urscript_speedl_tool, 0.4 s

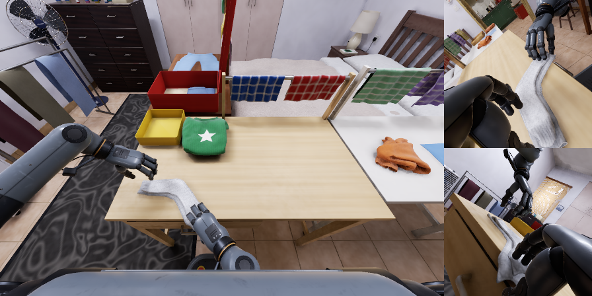R -85 566 141, -35 84 42, -52 -55 65, 46, tips 17 16 124, 26 77 125, 6 79 125, -15 76 121. L -295 495 282, 6 100 0, -100 6 -1, 56, tips 17 -10 124, 27 -82 124, 6 -83 125, -16 -83 121. Base. Head 0 50. Camera 1350, 0 77 64, 100 0 0

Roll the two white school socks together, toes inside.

speedl(in_tool([0.000, 0.011, 0.007, -0.28, 0.00, 0.02]), a=5) # right
rq_move(167) # right
set_thumb([0.001, 0.012, -0.001]) # right
set_index([-0.001, -0.014, -0.001]) # right
set_middle([0.000, -0.020, -0.001]) # right
set_ring([0.001, -0.009, 0.000]) # right
speedl(in_tool([0.000, 0.000, 0.000, 0.00, 0.00, 0.00]), a=5) # left
rq_move(107) # left
set_thumb([0.000, 0.000, 0.000]) # left
set_index([0.000, 0.000, 0.000]) # left
set_middle([0.000, 0.000, 0.000]) # left
set_ring([0.000, 0.000, 0.000]) # left
set_base([0.000, 0.000, 0.000])
set_head([0.00, 0.00])
